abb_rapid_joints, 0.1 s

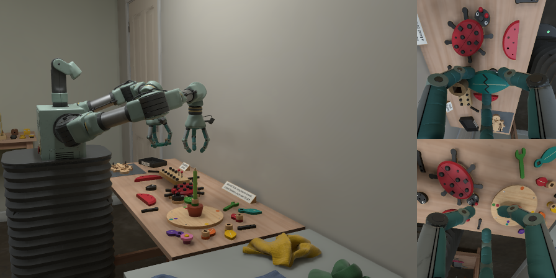R joints 115 46 -104 87 -112 117 -71, 528 -303 246, -1 0 -100, -31 -95 0, 43, tips 0 -30 147, 26 15 147, -25 15 146. L joints 113 -8 -89 84 -110 109 -93, 424 -141 250, 12 0 -99, -86 -50 -10, 45, tips 0 30 146, 26 -15 146, -28 -16 146. Torso joints 315. Base. Camera -121 -1708 549, 45 88 -17, 89 -45 1
T_ROB_R: MoveAbsJ [115.4,45.6,-104.4,86.8,-111.9,116.9,-71.4], vmax, fine, tool0;
T_ROB_R: g_MoveTo 42.8;
T_ROB_R: Set_thumb [0.0,-29.7,147.0];
T_ROB_R: Set_index [25.8,14.5,146.9];
T_ROB_R: Set_middle [-25.0,14.5,146.1];
T_ROB_L: MoveAbsJ [112.5,-7.7,-89.5,84.2,-110.0,109.2,-92.9], vmax, fine, tool0;
T_ROB_L: g_MoveTo 45.5;
T_ROB_L: Set_thumb [0.0,29.8,145.9];
T_ROB_L: Set_index [26.0,-14.7,145.6];
T_ROB_L: Set_middle [-28.4,-15.9,146.0];
Set_torso [315.2];
Set_base [0.0,0.0,0.0];

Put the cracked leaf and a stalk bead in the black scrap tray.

T_ROB_R: MoveAbsJ [115.4,45.9,-104.5,86.8,-111.8,116.8,-71.5], vmax, fine, tool0;
T_ROB_R: g_MoveTo 42.6;
T_ROB_R: Set_thumb [0.0,-29.4,146.6];
T_ROB_R: Set_index [25.7,14.5,146.9];
T_ROB_R: Set_middle [-24.7,14.2,146.2];
T_ROB_L: MoveAbsJ [112.6,-8.0,-89.6,83.9,-110.0,109.3,-93.0], vmax, fine, tool0;
T_ROB_L: g_MoveTo 30.7;
T_ROB_L: Set_thumb [0.0,23.7,143.9];
T_ROB_L: Set_index [18.8,-12.7,143.5];
T_ROB_L: Set_middle [-16.7,-8.8,141.5];
Set_base [-0.2,44.0,0.2];
